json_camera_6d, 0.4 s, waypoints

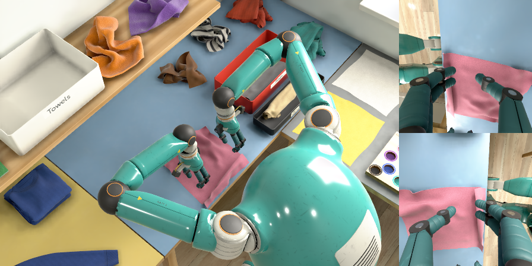R 110 37 1837, 14 64 76, 74 44 -51, 35, tips 0 -26 146, 12 26 147, -12 26 147. L -16 155 1760, 13 63 77, -75 -45 49, 36, tips 0 27 145, 12 -26 146, -12 -26 146. Base. Camera 1614, -4 -57 -82
{"right": {"position": [0.110, 0.037, 1.837], "rotation": [0.658, -0.632, 0.409, 0.739, 0.440, -0.510], "gripper": 0.035, "thumb": [0.000, -0.026, 0.146], "index": [0.012, 0.026, 0.147], "middle": [-0.012, 0.026, 0.147]}, "left": {"position": [-0.016, 0.155, 1.760], "rotation": [-0.651, 0.639, -0.409, -0.748, -0.447, 0.491], "gripper": 0.036, "thumb": [0.000, 0.027, 0.145], "index": [0.012, -0.026, 0.146], "middle": [-0.012, -0.026, 0.146]}, "base": [0.000, 0.000, 0.000]}

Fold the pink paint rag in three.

{"right": {"position": [0.065, 0.007, 1.863], "rotation": [0.661, -0.628, 0.410, 0.747, 0.504, -0.433], "gripper": 0.035, "thumb": [0.000, -0.027, 0.146], "index": [0.012, 0.025, 0.147], "middle": [-0.012, 0.026, 0.147]}, "left": {"position": [-0.061, 0.123, 1.788], "rotation": [-0.662, 0.632, -0.403, -0.748, -0.515, 0.420], "gripper": 0.036, "thumb": [0.000, 0.026, 0.145], "index": [0.012, -0.026, 0.146], "middle": [-0.012, -0.026, 0.146]}, "base": [0.000, 0.000, 0.000]}
